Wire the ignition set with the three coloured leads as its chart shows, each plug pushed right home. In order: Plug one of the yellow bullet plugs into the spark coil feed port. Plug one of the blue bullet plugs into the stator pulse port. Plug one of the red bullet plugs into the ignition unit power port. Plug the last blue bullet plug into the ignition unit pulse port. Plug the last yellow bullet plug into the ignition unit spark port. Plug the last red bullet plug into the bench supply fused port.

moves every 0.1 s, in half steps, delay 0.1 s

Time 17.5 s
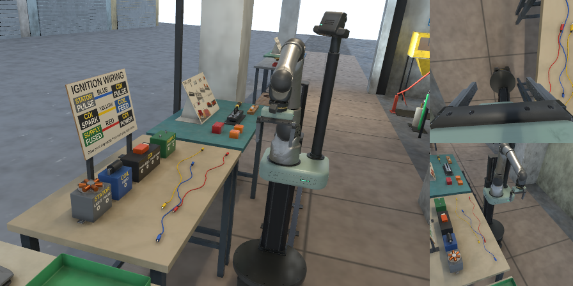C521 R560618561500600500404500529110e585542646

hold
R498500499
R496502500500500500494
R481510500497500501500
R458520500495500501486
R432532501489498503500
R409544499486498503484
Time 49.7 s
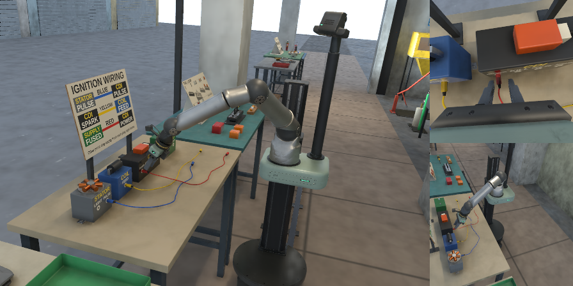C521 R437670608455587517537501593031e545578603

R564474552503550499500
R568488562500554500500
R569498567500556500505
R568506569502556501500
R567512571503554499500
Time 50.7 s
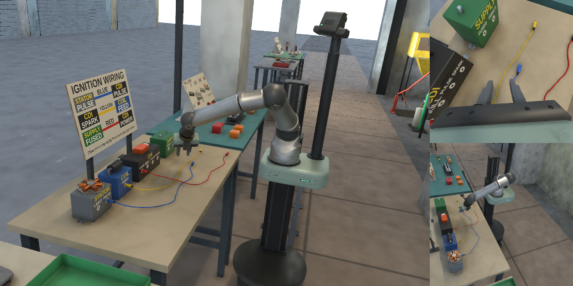C521 R473668642489587549598501521036e559581591

R543532556501542498495
R529528541501528498500
R515520525500516500500
R509510512
R502504504
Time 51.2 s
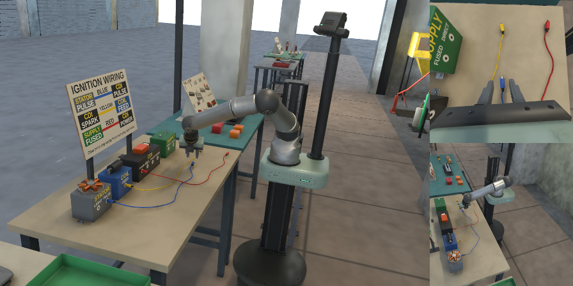C521 R482676655505587550599501488034e553586591

hold
R499500502
hold
hold
R500504500500500500503
R499512497500500500494
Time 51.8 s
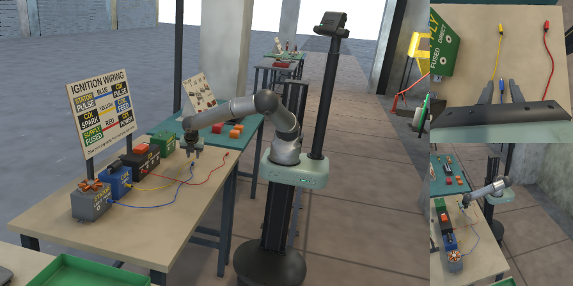C521 R483676656506587550599501487034e553586591

R498526496
R498538496501500498500
R498538499
R500528500
R501514498
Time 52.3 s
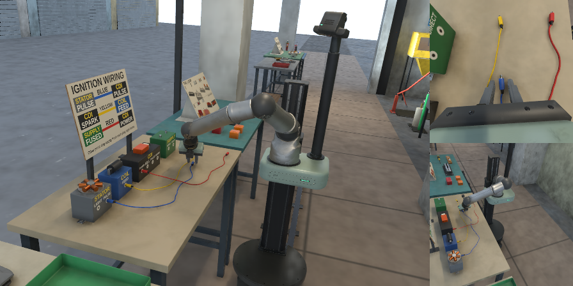C521 R482684655507586550599500487028e550591590

R500506500
hold
R500500500
R500500500500500500472
hold
hold
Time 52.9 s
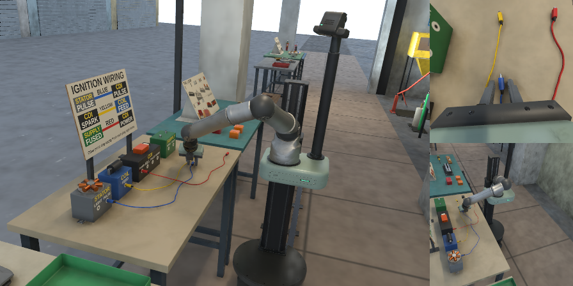C521 R482686655506586550599500487028e549592590

hold
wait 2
R500498500
R500496500
R498486499500496500500
R497474498500490500500
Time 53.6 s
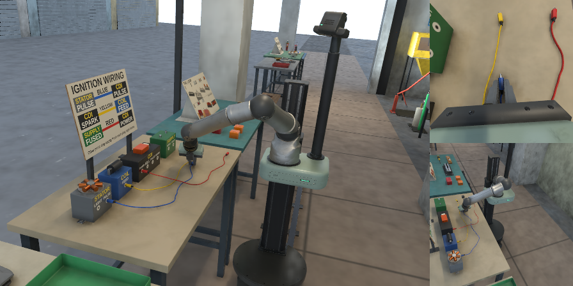C521 R482685655506586550599500488011e549591590

R492462493500478500500e527472502
R486456485500466500500e536462505
R478456475500456500500e538456511
R470462468500450500500e534456513
R464472460498448499500e525460517
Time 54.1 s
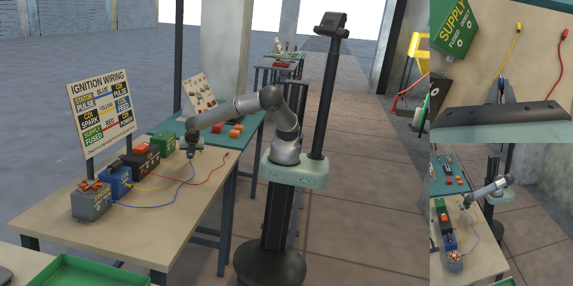C521 R478674651491587549598500518011e557583592

R458480454498448499500
R452488455500448500500
R451494454500448500500
R449500458500448500500
R446506461497448501500
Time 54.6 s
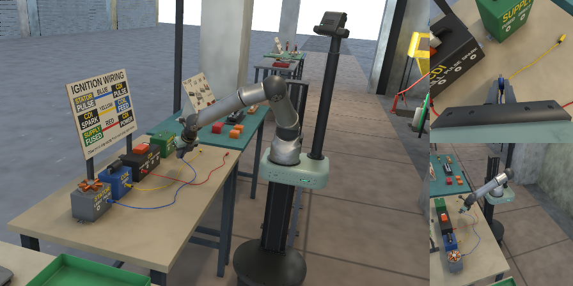C521 R466670639469587539578499563011e560574597

R446512465497448501500
R445514472498448499500
R445516479498452499500
R449516488498458499500
R459514494499470502500
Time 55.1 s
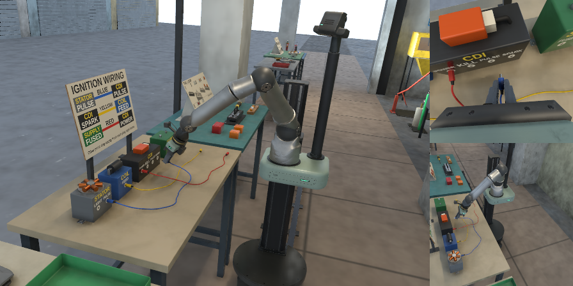C521 R451674631456587520540499592011e550568610

R473512498499482502500
R487506499
R495502501498498499500
hold
hold
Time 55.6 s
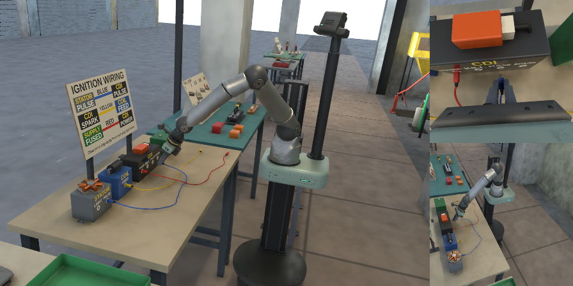C521 R446676630453587514529500596011e543568618

hold
R499500502
R496500502
R493500503
R491500504
R489500503
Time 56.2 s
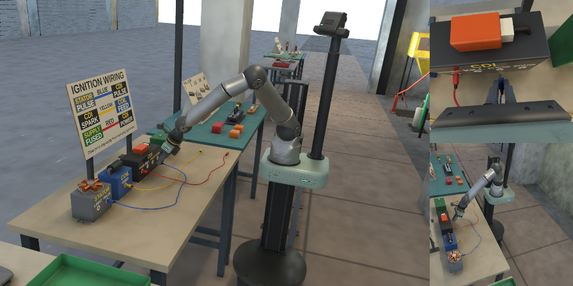C521 R445676631454587514529500596011e543568618

R490500501500498500500
R490500501
R491500504
R491500504
R488500504
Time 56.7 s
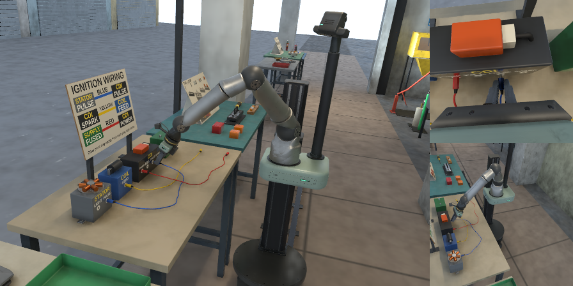C521 R442676631454588513528500596011e541569619

R487500506
R485500505
R483500509
R480500509
R481500508
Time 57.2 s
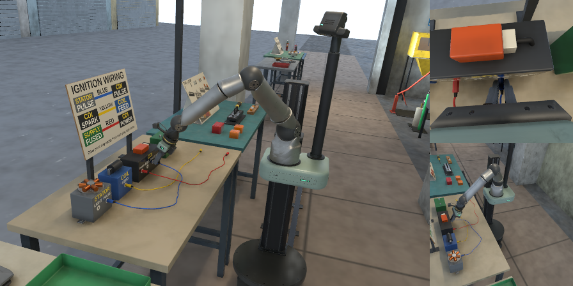C521 R440676632454588513528500596011e539570620

R480500509
R497500501501500503500
hold
R499500502
hold
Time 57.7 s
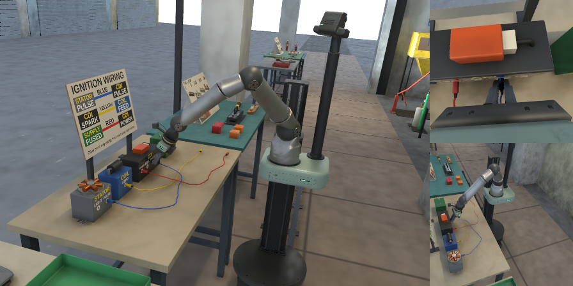C521 R440676632454588513528500596011e539570620

hold
hold
R499500502502500501516
hold
R500500500
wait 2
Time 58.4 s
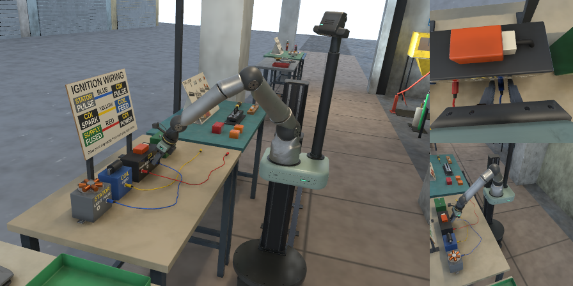C521 R440676632454588514528500596027e539570620

R500498500
R504494500500502500500
R512482500500504500500
R521468503500508500500
R535454519500520500500
R551452540502532501505
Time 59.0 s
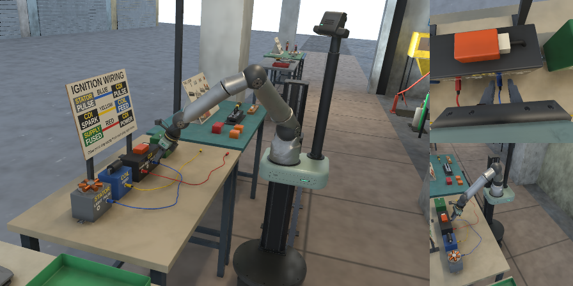C521 R443671633455588516533500594027e543568619

R564460561501542503500
R569474579502550501500
R571488592500552500500
R571500596502554501500
R570508598502554501500
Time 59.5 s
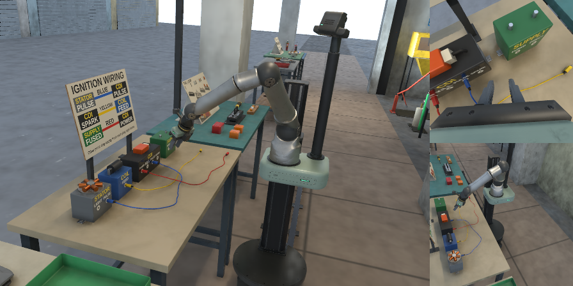C521 R461663653464587534569501572032e555563613

R569512595503554499505
R569516599501554498500
R565520597500552500500
R562526595502552501497
R558530591502550501500
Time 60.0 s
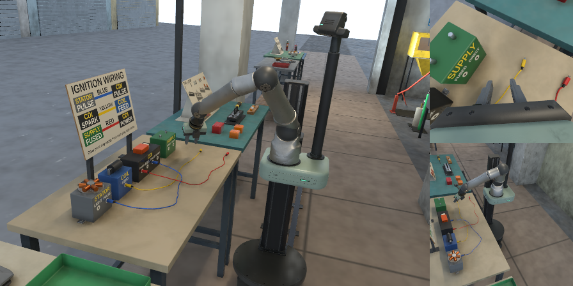C521 R479667680485587547596501529037e553567609

R551532582502544501500
R541530569500536500500
R523526547501522498500
R513518529501512498500
R506510513
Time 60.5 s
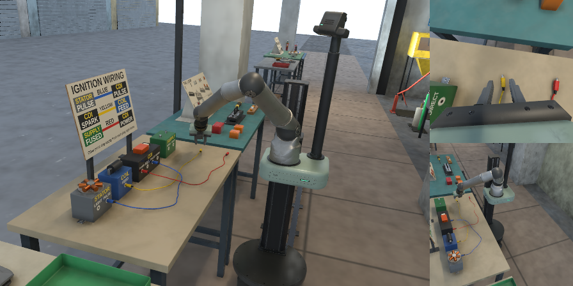C521 R490675698501586551600500497034e540574612

hold
hold
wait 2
R500504500500500500503
R499512497500500500494
R499528497
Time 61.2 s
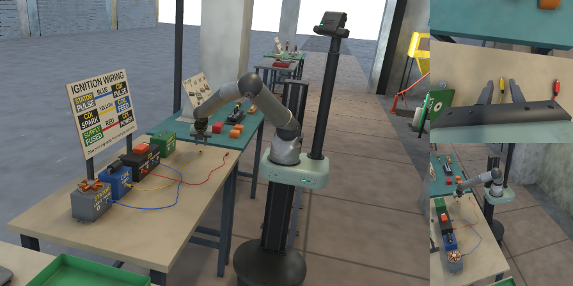C521 R490676699502586550600500495037e538575613

R499540497
R501538498
R501528498
R500514500
R500506500
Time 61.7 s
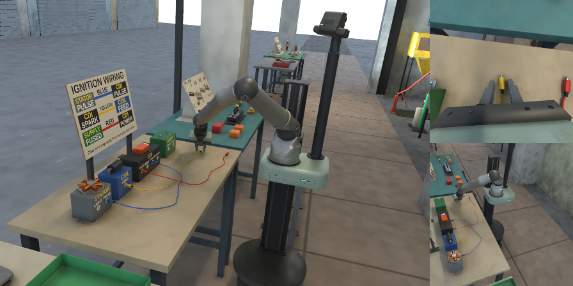C521 R490685699502586551600500495028e534580613

hold
hold
R500500500500500500472
hold
hold
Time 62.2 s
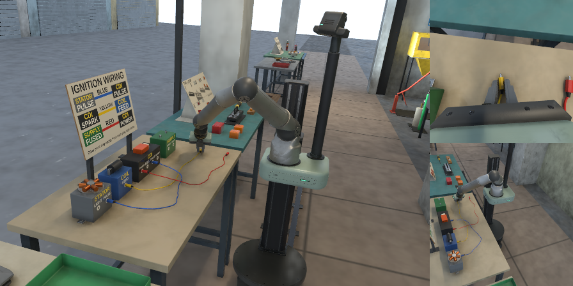C521 R490686699502586551600500495012e534580613

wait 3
R500498500
R498496499
R498484496500496500500
R495472492500492500500
R490458478500480500500
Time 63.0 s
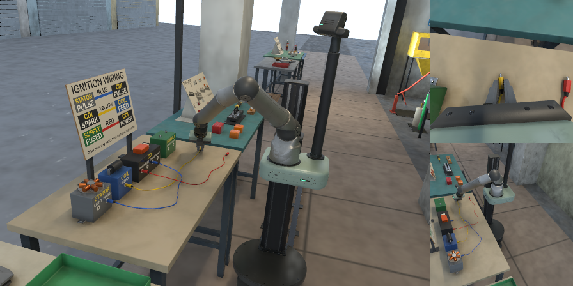C521 R490683698501586550600500498011e535579613

R480448460500466500500
R470452440500458500500
R463462426500452500500
R457474416500450500500
R455484412500448500500
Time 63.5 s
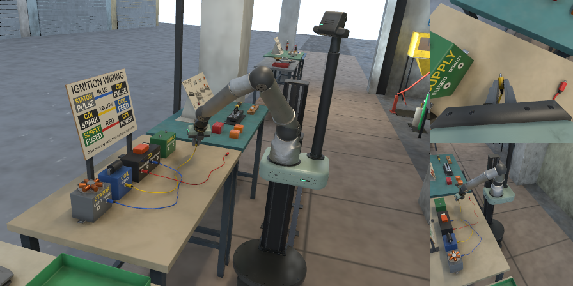C521 R483671683483586547594500533011e549568612

R448492411500448500500
R448496411500448500500
R446500412500448500500
R442506414500450500500
R437512423499450502500
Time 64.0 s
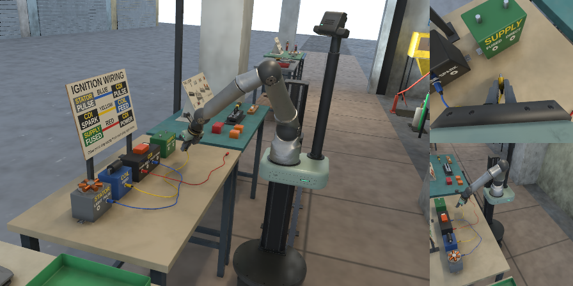C521 R469670658463586534567499574011e556562614

R434516430497450501500
R437516446498456499500
R441518462500464500500
R456516480499476502500
R471512494497488501500
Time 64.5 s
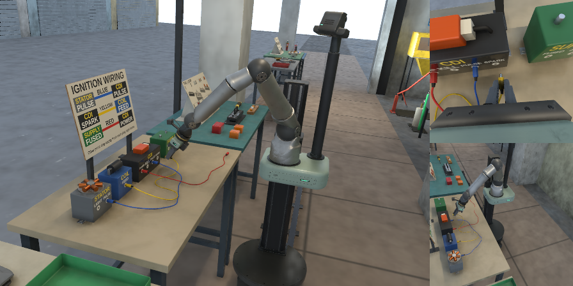C521 R452674643452586517533499595011e547562623

R485506498498494499500
R494504499
hold
hold
R501500503
hold
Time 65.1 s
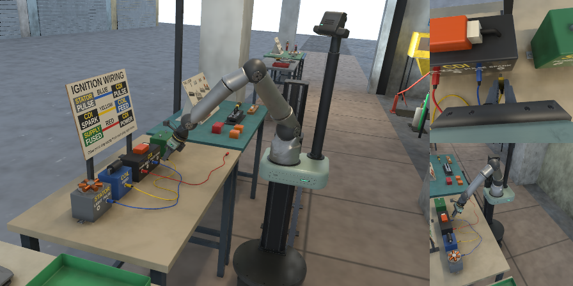C521 R449676642452586514529500596011e543563627

hold
hold
R497500501
R493500503
R491500504
R492500505
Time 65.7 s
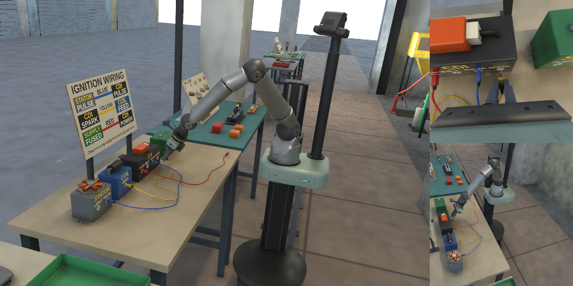C521 R448676643452586514529500596011e542563627

R492502505
R491500504
R489500503
R489500503
R490500505
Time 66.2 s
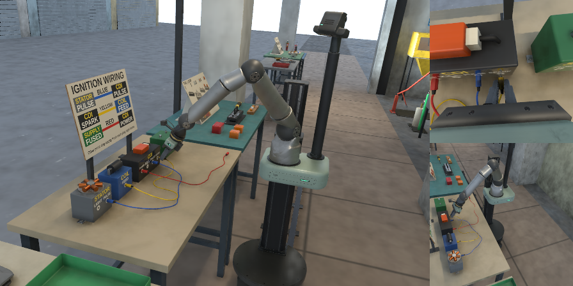C521 R446676644452587514528500596011e541564628

R489500507500500500500
R486500508
R483500509
R480500509
R482500510
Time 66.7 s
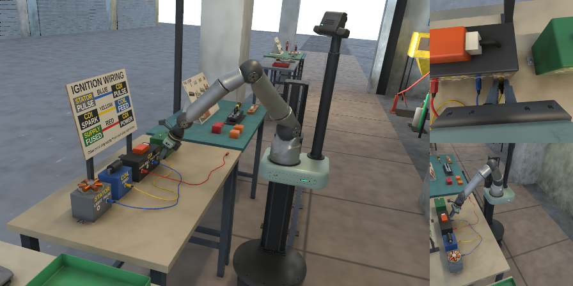C521 R444676644453587514528500596011e539565629

R479500511
R497502501500500500500
R499500502501500503500
hold
hold
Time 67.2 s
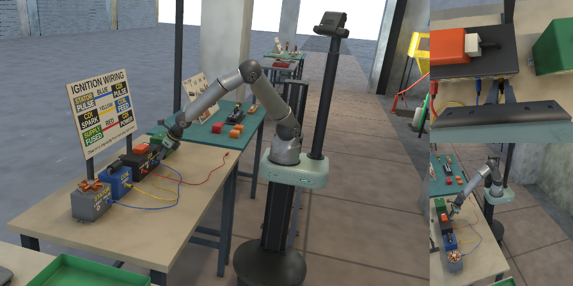C521 R444676644454588513528500596011e539565630

hold
hold
R498500503502502501516
hold
hold
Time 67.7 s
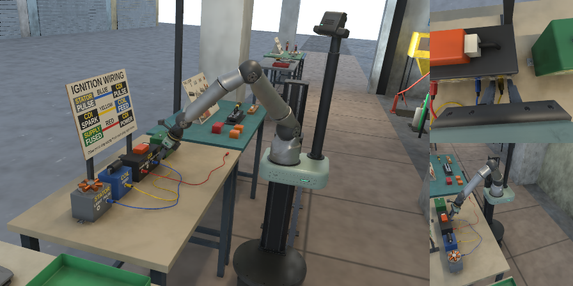C521 R444676645453587514529500596027e539565629

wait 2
R502498501
R503496499
R508486498499502502500
R517476499500504500500
R532464505502514501500
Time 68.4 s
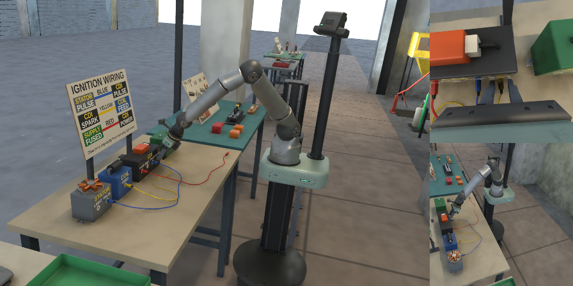C521 R444675645453587514529500596027e540564629

R545456511502524501504
R564460522500536500500
R578468537500546500500
R585480544500550500500
R590490549500552500500
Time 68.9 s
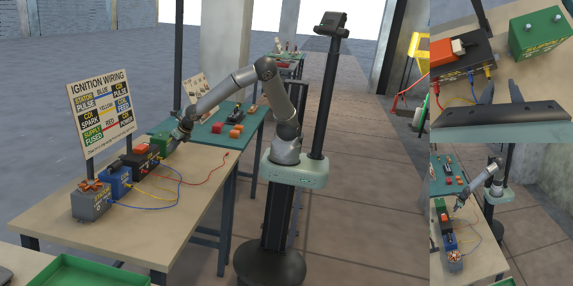C521 R459664650458587526553500585031e555559620

R589498553502552501500
R589502553503552499505
R589506553501552498500
R589510553500552500497
R589512553502550501500
